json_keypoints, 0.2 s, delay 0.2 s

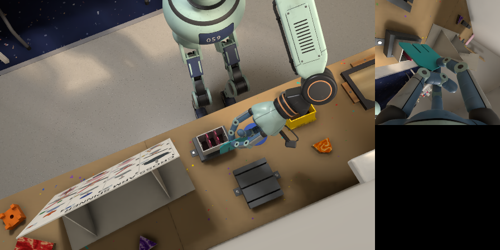R 536 -129 178, 6 -79 -60, 4 -60 80, 12, tips 0 28 101, 7 2 146, -7 2 146. Base. Camera 763 -260 955, -37 3 -93, 31 95 -10
{"arm": {"points": [528.9, -34.1, 250.4, 535.0, -119.8, 165.1, 536.3, -139.1, 190.7], "thumb": [0.0, 28.1, 100.6], "index": [7.1, 1.5, 145.9], "middle": [-6.6, 1.6, 145.6]}, "base": [0.0, 0.0, 0.000]}

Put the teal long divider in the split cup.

{"arm": {"points": [473.3, -75.3, 247.7, 478.4, -161.1, 162.4, 479.7, -180.4, 187.9], "thumb": [0.0, 28.0, 100.7], "index": [-6.0, 1.3, 140.1], "middle": [7.6, -2.1, 137.3]}, "base": [-0.1, -0.1, 0.000]}
